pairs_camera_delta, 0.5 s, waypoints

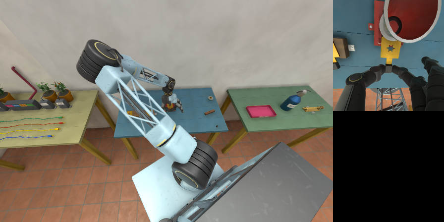R 33 -11 1060, 10 65 76, 99 -15 -1, 11, tips 0 -18 175, 30 95 176, 0 16 178, -30 95 176. Camera 926, 0 -60 -80

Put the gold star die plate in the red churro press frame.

position x=-2 y=-24 z=+18 grip=-11 thumb thumb_x=+0 thumb_y=+28 thumb_z=-14 index index_x=+0 index_y=+0 index_z=+0 middle middle_x=+0 middle_y=-43 middle_z=-27 ring ring_x=+0 ring_y=+0 ring_z=+0
